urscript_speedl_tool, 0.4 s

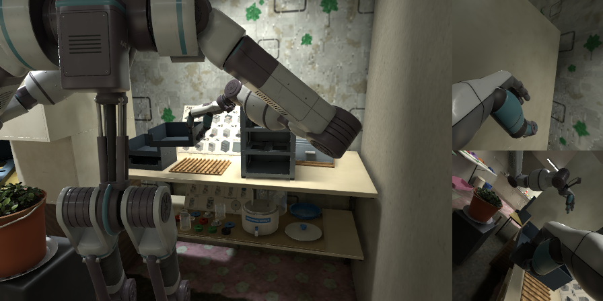R -130 279 1241, -27 94 22, -93 -31 18, 0, tips 21 49 153, 30 67 155, 6 68 155. L -560 36 1516, 15 60 78, 70 49 -51, 56, tips 22 -20 153, 30 -96 155, 6 -96 154. Base. Camera 1253, -1 27 96, 100 3 0

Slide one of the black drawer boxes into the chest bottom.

speedl(in_tool([0.083, -0.189, 0.000, -0.01, 0.00, -0.02]), a=5) # right
rq_move(255) # right
set_thumb([0.000, 0.000, 0.000]) # right
set_index([0.000, 0.000, 0.000]) # right
set_middle([0.000, 0.000, 0.000]) # right
speedl(in_tool([0.000, 0.000, 0.000, 0.00, 0.00, 0.00]), a=5) # left
rq_move(135) # left
set_thumb([0.000, 0.000, 0.000]) # left
set_index([0.000, 0.000, 0.000]) # left
set_middle([0.000, 0.000, 0.000]) # left
set_base([0.000, 0.000, 0.000])
